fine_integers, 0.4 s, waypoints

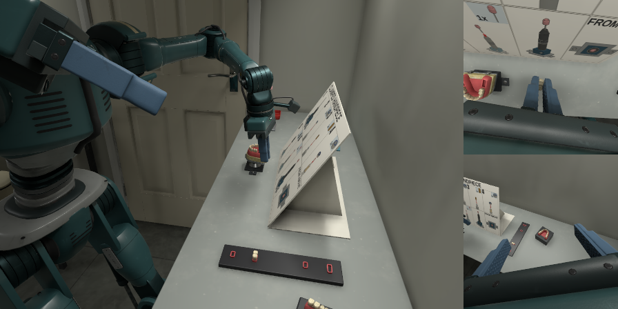R 412 -164 420, 71 43 -56, 62 -75 21, 110. L 399 324 116, 13 2 -99, 4 -100 -1, 9. Base. Camera 603 -406 504, -34 82 -45, 93 38 -1
41228,-16419,42048,-24484,-10399,-13986,11000,39949,32391,11611,-31215,-600,-2062,884,0,0,0

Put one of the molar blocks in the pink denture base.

41223,-16427,42042,-24497,-10395,-13987,11000,36229,43008,11514,-30482,-5956,-2340,11,16,2,-3
